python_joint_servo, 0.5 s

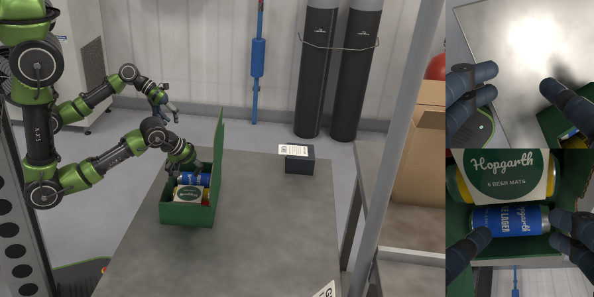R joints 1 -15 131 0 -70 -145, 453 -172 142, 19 37 -91, -90 44 -1, 50, tips 0 -34 146, 12 33 146, -12 34 147. L joints 1 -11 130 38 -71 123, 492 152 174, 40 -8 -91, 54 -78 31, 36, tips 0 26 144, 12 -27 146, -12 -27 146. Torso joints 640. Base. Camera 139 -1289 943, 32 79 -52, 93 -36 1
right.servo_j([0.009, -0.255, 2.279, 0.007, -1.216, -2.533])
right.gripper.move(0.050)
right.move_thumb(0.000, -0.034, 0.146)
right.move_index(0.012, 0.033, 0.146)
right.move_middle(-0.012, 0.034, 0.147)
left.servo_j([0.017, -0.198, 2.264, 0.657, -1.231, 2.151])
left.gripper.move(0.036)
left.move_thumb(0.000, 0.026, 0.144)
left.move_index(0.012, -0.027, 0.146)
left.move_middle(-0.012, -0.027, 0.146)
torso.move(0.640)
base.move(0.000, 0.000, 0.000)

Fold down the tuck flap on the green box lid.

right.servo_j([0.008, -0.259, 2.280, 0.009, -1.209, -2.534])
right.gripper.move(0.041)
right.move_thumb(0.000, -0.031, 0.146)
right.move_index(0.012, 0.031, 0.147)
right.move_middle(-0.012, 0.031, 0.147)
left.servo_j([0.352, -0.044, 2.073, 1.263, -1.114, 2.561])
left.gripper.move(0.040)
left.move_thumb(0.000, 0.029, 0.145)
left.move_index(0.012, -0.028, 0.146)
left.move_middle(-0.012, -0.028, 0.146)
